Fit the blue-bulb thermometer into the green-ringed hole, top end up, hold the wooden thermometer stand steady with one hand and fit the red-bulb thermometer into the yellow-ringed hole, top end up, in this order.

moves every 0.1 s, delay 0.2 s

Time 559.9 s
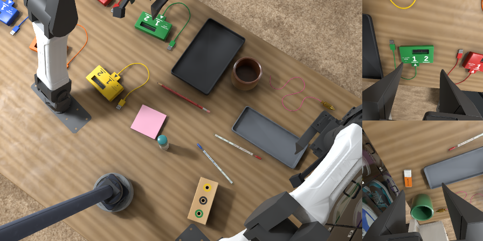C576 R576724276498600499431500572075 L473726383498600498430501572075

hold
R496500498500499500500
R489501496500498500500
R476502492501495500500
R461501489501491499500
R451501486502489498500
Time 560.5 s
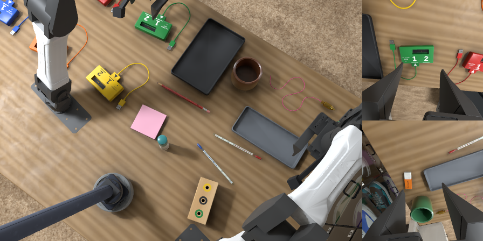C576 R573724275497600498430499571075 L473726383498600498430501572075

R448501484502488498500
R447502482501488499500
R446502481501489499500
R445503481501489499500
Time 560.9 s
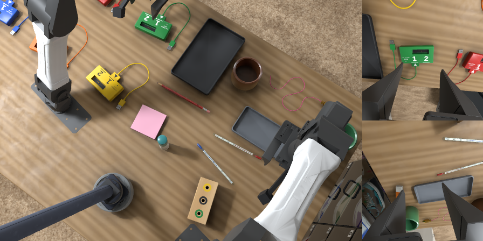C576 R555725270499600500420499560075 L473726383498600498430501572075

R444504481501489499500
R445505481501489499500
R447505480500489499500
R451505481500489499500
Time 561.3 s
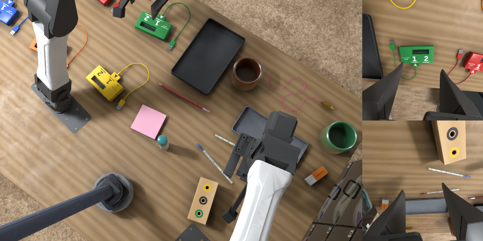C576 R534726264500600502412499547075 L473726383498600498430501572075

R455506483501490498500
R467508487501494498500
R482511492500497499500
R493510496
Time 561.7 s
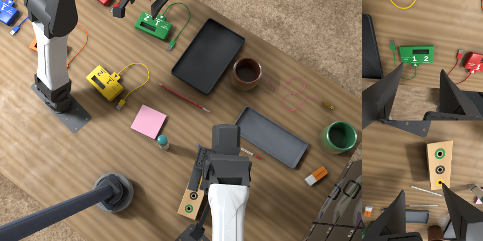C576 R516728257501600504406499534075 L473726383498600498430501572075

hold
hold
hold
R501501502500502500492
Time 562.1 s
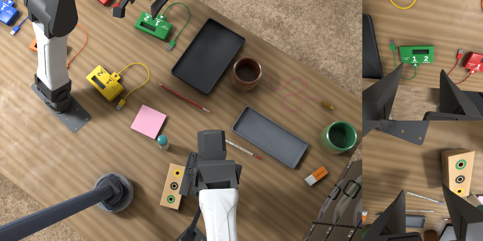C576 R513731256501600503405500532075 L473726383498600498430501572075

R501501503500506502484
R501502505499511504500
R502502507499517506493
R502501509498520507500
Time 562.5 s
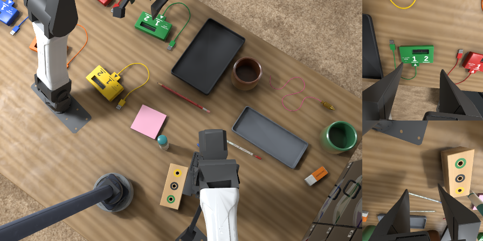C576 R513731256499600503407498537059 L473726383498600498430501572075

R502500511499520507492
R502500511499520508500
R502501510499520508492
R503501510498521508500
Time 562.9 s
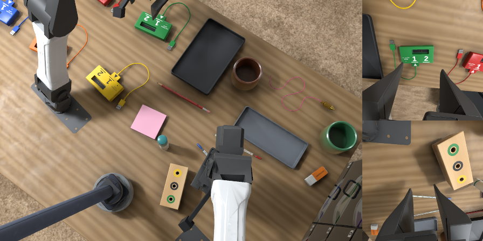C576 R514731259491600501419492558044 L473726383498600498430501572075

R503501511498521508492
R502501511499520508500
R502501511499520508500
R502501511499520508500
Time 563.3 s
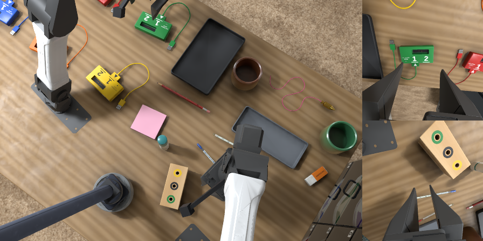C576 R515732263481598502439487578028 L473726383498600498430501572075

R502501510498521508500
R502501509497521508500
R502501509498520508500
R502502509498520508500
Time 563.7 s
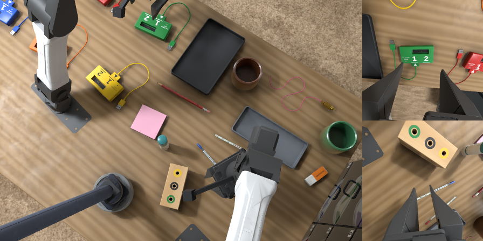C576 R515732267473596507463483591028 L473726383498600498430501572075

R501502509498520508500
R502502509498521508500
R502501510498521508500
R503502510498520508500
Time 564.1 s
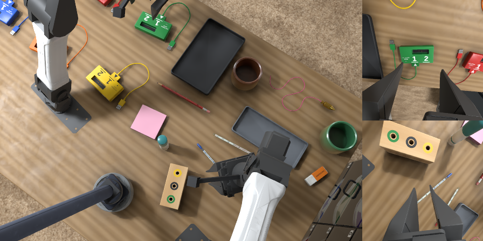C576 R516732270466593512490483598028 L473726383498600498430501572075

R502502510498520508500
R502502509498520508500
R502501509498521508500
R503500509498520508500
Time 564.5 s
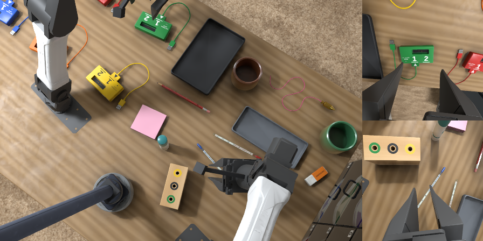C576 R517733274461590520518486597028 L473726383498600498430501572075

R504500510499520508500
R503501510499521508500
R503501510498521508500
R502502510498520508500
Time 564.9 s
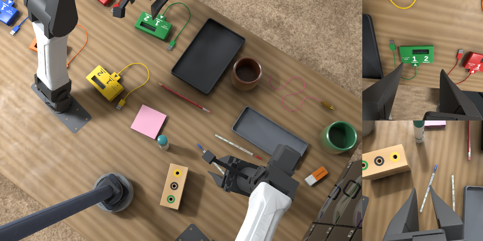C576 R518733277458586528544492590028 L473726383498600498430501572075

R503502510498520507500
R503503508499519507500
R504504507499516506500
R501507505499510504500
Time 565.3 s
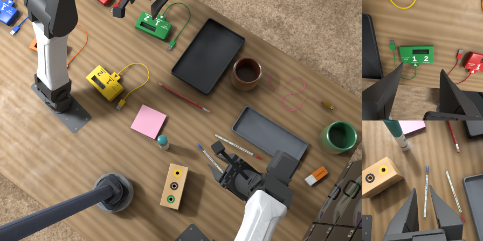C576 R519734281458583537566500575028 L473726383498600498430501572075

R501509503500506502500
R500507501
hold
hold
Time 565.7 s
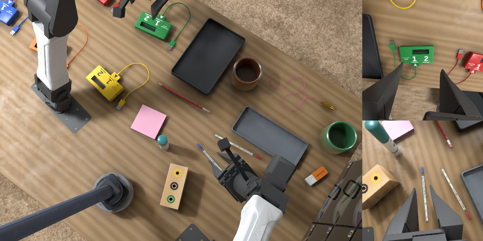C576 R520737282460582541575503566028 L473726383498600498430501572075

hold
R500504500500500501500
R500509500499500501497
R499515500
R500518500499500501500
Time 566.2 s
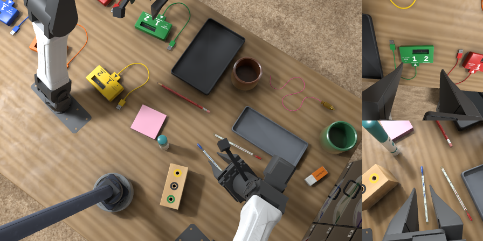C576 R520738282460582542575504566027 L473726383498600498430501572075

R499520499499500501500
R498520499498500501500
R499518499
R500515500499500500497
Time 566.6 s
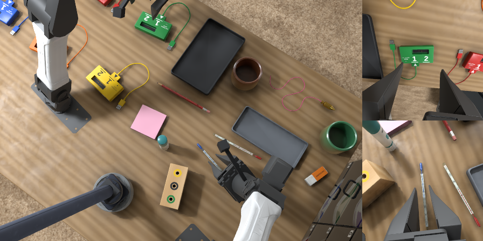C576 R520745282459582540575505566025 L473726383498600498430501572075

R500511500
R500508500
hold
R499504499500500500497
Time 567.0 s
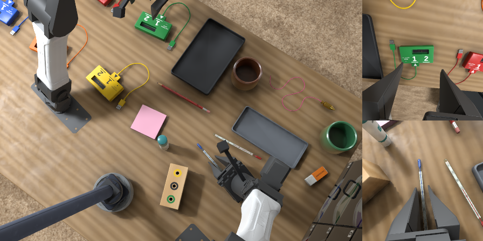C576 R520749282459582540575506566022 L473726383498600498430501572075

hold
R498504498499499500497
hold
R499504498498500500497
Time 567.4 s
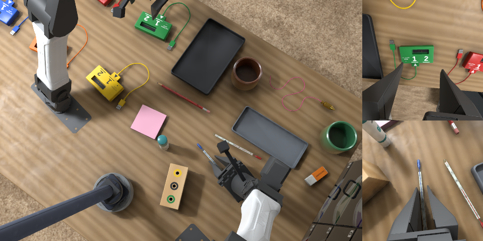C576 R520749283459581541575505566016 L473726383498600498430501572075

hold
R499504498499500500497
hold
R499504498498499500497
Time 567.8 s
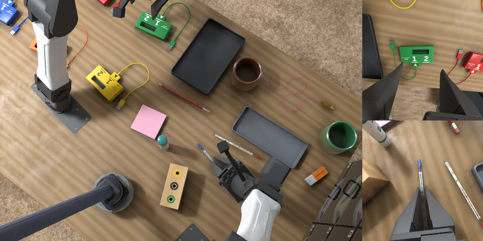C576 R520749283458581541575506566010 L473726383498600498430501572075

hold
hold
hold
R500497498499500499497
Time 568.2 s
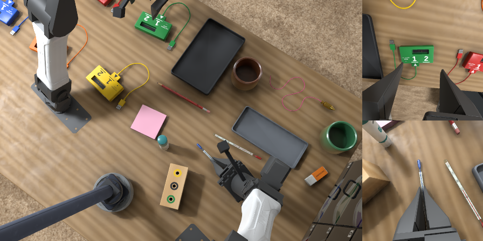C576 R520749283458581540575506566007 L473726383498600498430501572075

R499489498499499499500
R497478496501494495500
R497471495504490489506
R496472494506487486500
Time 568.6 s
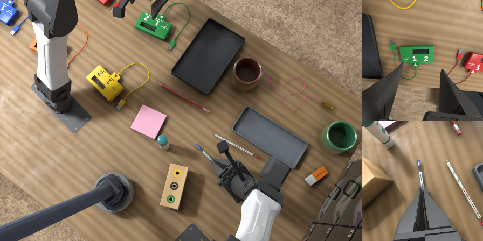C576 R519747282458582539574507567006 L473726383498600498430501572075

R493477493506485486500
R493481492506485486500
R493482492506485485500
R493482492506485485500
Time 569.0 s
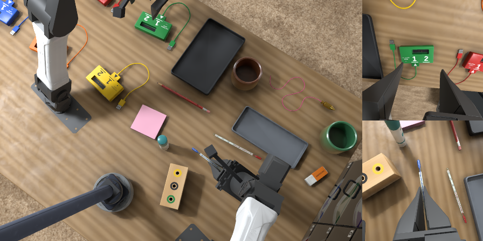C576 R517738280465586538561490578006 L473726383498600498430501572075

R493483492506485485500
R493485491506485486500
R493485491506485486500
R493486492506485485500
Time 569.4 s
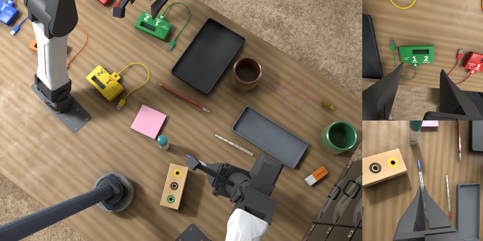C576 R515731276474588539542473587006 L473726383498600498430501572075

R492486492507485485500
R492487492507485485500
R492488492506485486500
R493489493506485485500
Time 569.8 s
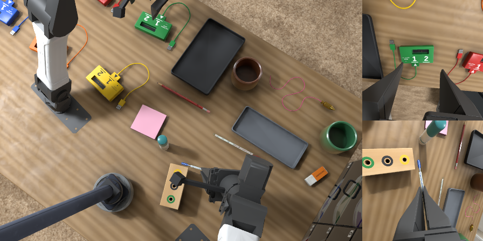C576 R512726273483589543518460590006 L473726383498600498430501572075

R493489493506485485500
R493490493506485485500
R492490492506485485500
R492490492506485485500
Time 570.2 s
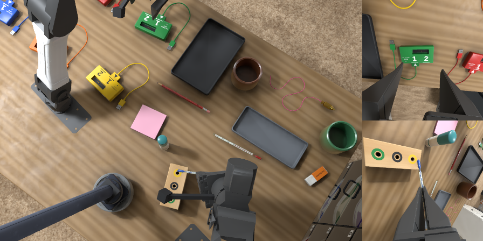C576 R509723270491588547492452588006 L473726383498600498430501572075

R492489492506485486500
R493490493506485486500
R493490493506485485500
R493491493506485485500
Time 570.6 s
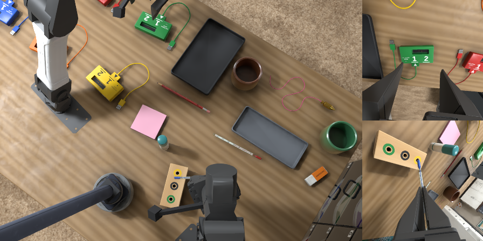C576 R506719268497585552466450580006 L473726383498600498430501572075

R492491493507485485500
R492492493507485486500
R492493493506485486500
R493493493506486485500
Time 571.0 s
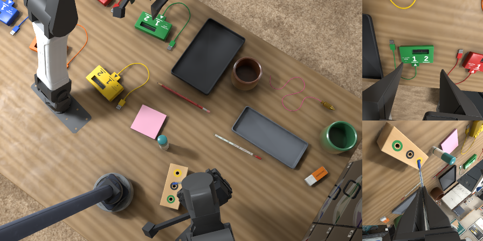C576 R503716265502581559442453566006 L473726383498600498430501572075

R492493493506486485500
R492494492506485485500
R493495492506485486500
R492496492506485486500
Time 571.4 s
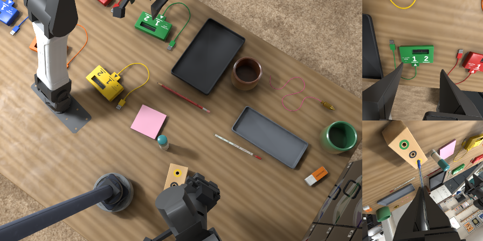C576 R499714262504575566422461550006 L473726383498600498430501572075

R491496493507486486500
R491495492507486486500
R492497492506486485500
R492498492506486486500
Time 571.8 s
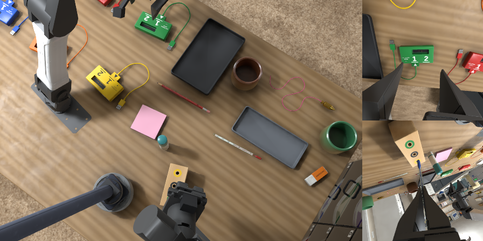C576 R496713259504568573408473530006 L473726383498600498430501572075

R491500492506485486500
R492502492505486487500
R493505494504489489500
R496510496503493492500
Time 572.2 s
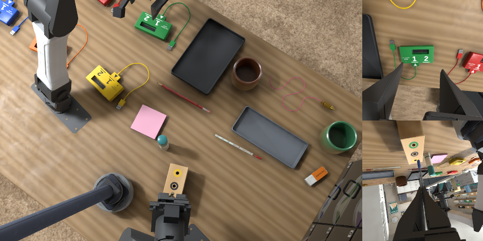C576 R493712256501562579401490510006 L473726383498600498430501572075

R499512498
R500510499
hold
hold
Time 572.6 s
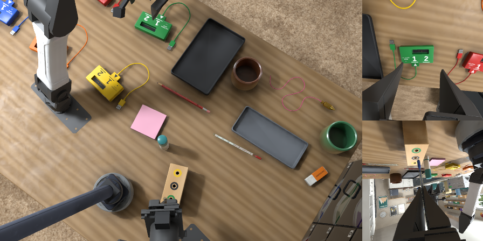C576 R491716255500559581400498501006 L473726383498600498430501572075

hold
R500503502501500501500
R501506503501500502500
R502508504501500503500
R503508504502501503500
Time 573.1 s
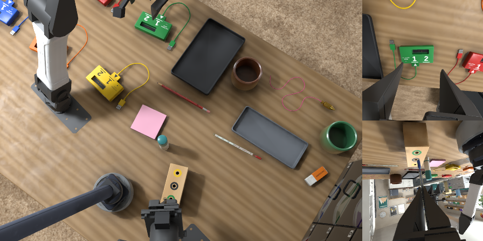C576 R491717255500559581400498501006 L473726383498600498430501572075

R502506503
R501505501
R501503501
R501503501500500500500
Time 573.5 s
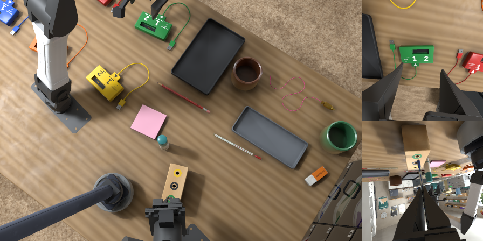C576 R492720256499558581400495502006 L473726383498600498430501572075

hold
hold
hold
hold
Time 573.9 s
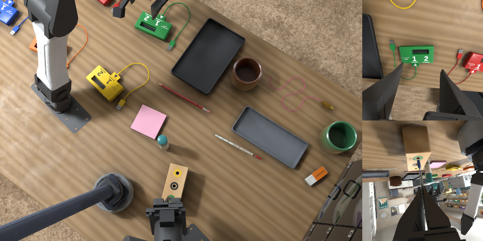C576 R492720256498558581400495502006 L473726383498600498430501572075

R500501501
R500502502
R500503502
hold
R500502500
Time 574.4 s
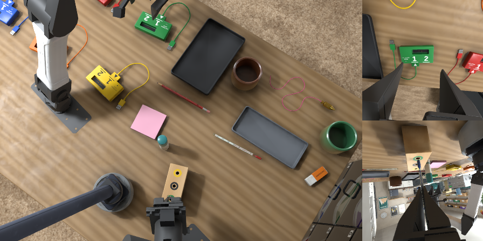C576 R493721257498558582400495502006 L473726383498600498430501572075

R500503500
R500504500
R500505500
hold
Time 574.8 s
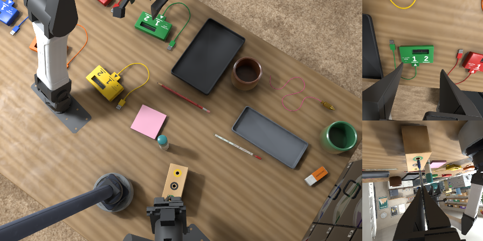C576 R492721257498558582400495502006 L473726383498600498430501572075

R500507499
R500508499
R501510499
R501513498
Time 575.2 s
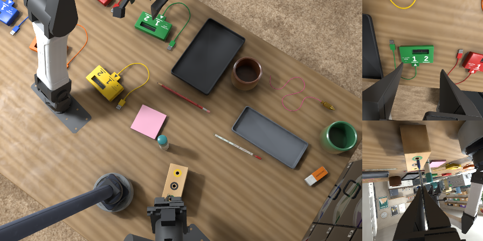C576 R492721257498557582400494502006 L473726383498600498430501572075

R501515497
R501517495
R502520494
R500500500500500500500
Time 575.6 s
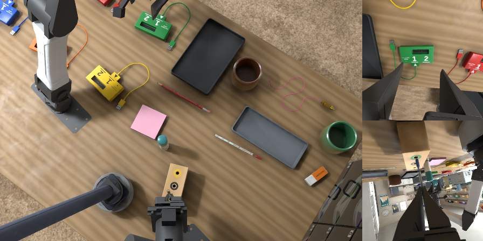C576 R492721258498554584400492503006 L473726383498600498430501572075

hold
hold
hold
hold
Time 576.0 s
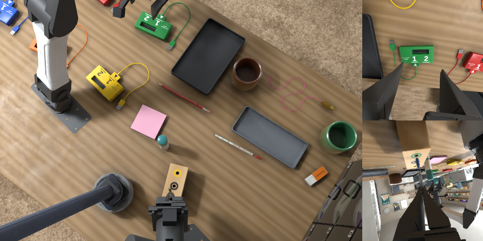C576 R493721259499552585400492503006 L473726383498600498430501572075

hold
R499498498
R499495498
R498494498501499500500
R498497498504499501500
R499499498506499500500
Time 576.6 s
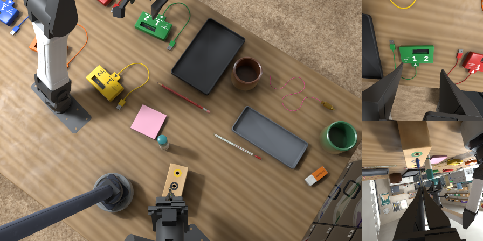C576 R493720259499553585400493503006 L473726383498600498430501572075

R500499498507500500500
R500500499507500500500
R500500499507500500500
R500500499507500499500
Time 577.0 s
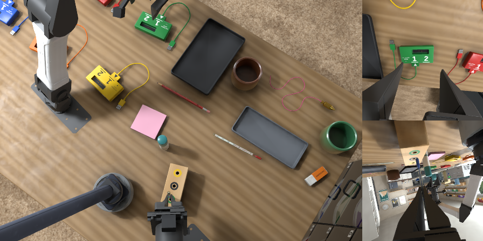C576 R492719258497546589400492501006 L473726383498600498430501572075

R500500499508500499500
R501500499508500499500
R501500499507500499500
R501501500
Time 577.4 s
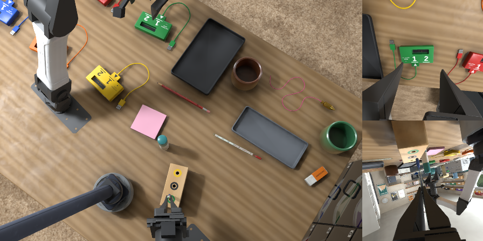C576 R492719258497537593400492500006 L473726383498600498430501572075

R500502500502500500500
R500503500
R500503500
hold
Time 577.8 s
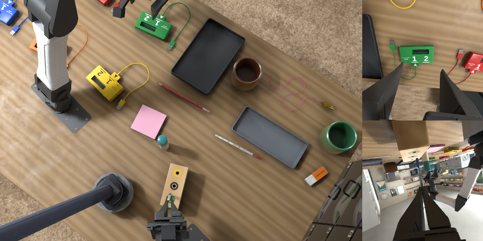C576 R492719257497533594400492500006 L473726383498600498430501572075

hold
hold
R500499500498500500500
R500498499495500500500
R500497498493500499500
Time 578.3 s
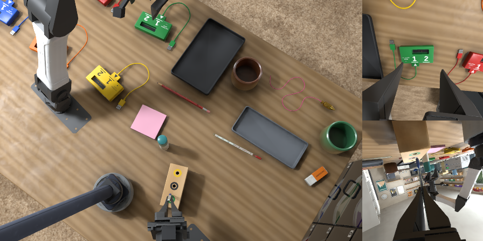C576 R492720257497533594400492500006 L473726383498600498430501572075

R500495498493500500500
R500495498493500501500
R499495498494500501500
R499497499496500500500
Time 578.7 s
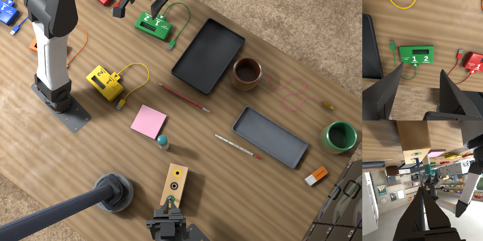C576 R492719257498541591400494501006 L473726383498600498430501572075

R499499500498500501500
R500502500
hold
R500503500
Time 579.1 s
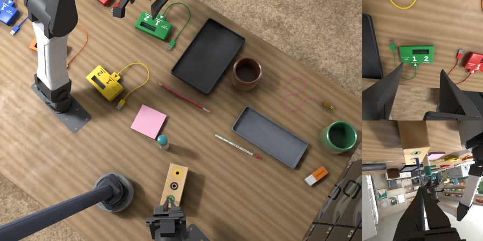C576 R492719256498546589400494501006 L473726383498600498430501572075

hold
R500501500
hold
hold
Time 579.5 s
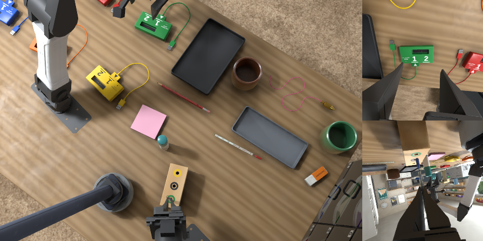C576 R492719256498546589400494501006 L473726383498600498430501572075

R500502501
hold
R500503501
R500503501
hold
R500503500
